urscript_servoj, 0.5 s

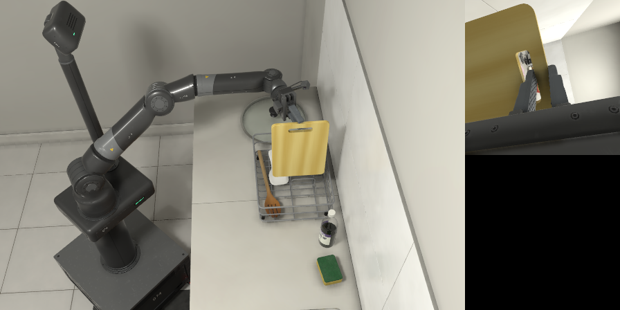R joints -71 49 -31 49 -68 74 5, 630 539 419, 90 -43 1, -1 -1 100, 20. Camera 1271 -373 1630, -46 43 -78, 73 68 -6
servoj([-1.2477, 0.8622, -0.5340, 0.8500, -1.1952, 1.2980, 0.0835])
rq_move(210)

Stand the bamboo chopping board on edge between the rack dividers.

servoj([-1.2466, 0.9020, -0.5312, 0.8888, -1.1994, 1.2653, 0.1497])
rq_move(255)
